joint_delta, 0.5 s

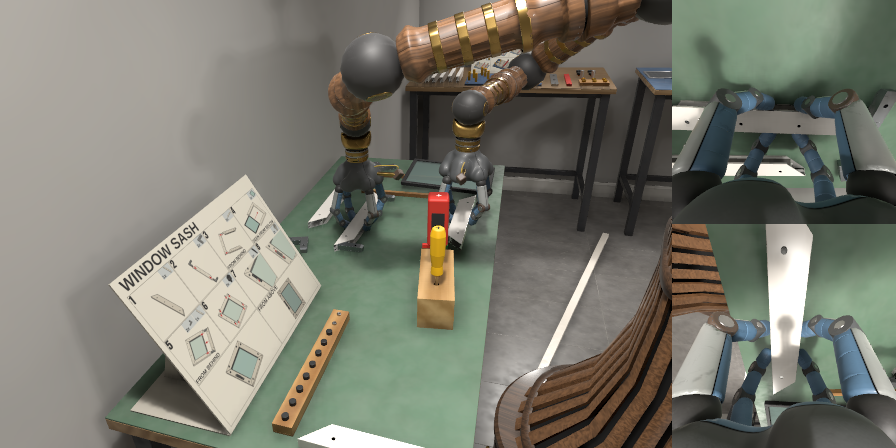R joints 33 55 -108 118 51 -93 122, 441 8 46, 0 0 -100, 84 -54 0, 50, tips 0 -35 177, 35 4 178, 3 35 177, -33 -4 177. L joints 27 78 -116 83 80 -63 29, 699 104 17, 0 0 -100, -85 53 0, 49, tips 0 34 177, 34 3 177, -3 -35 177, -36 -4 177. Torso joints 468. Base. Camera 83 1179 653, 48 -75 -46, -85 -52 -6

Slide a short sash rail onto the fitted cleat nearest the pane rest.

R518618476481591591089485t500511495i481490491m493482492r514511494 L502500499501500501495485t500488494i484492493m507516493r517512493 B500500500
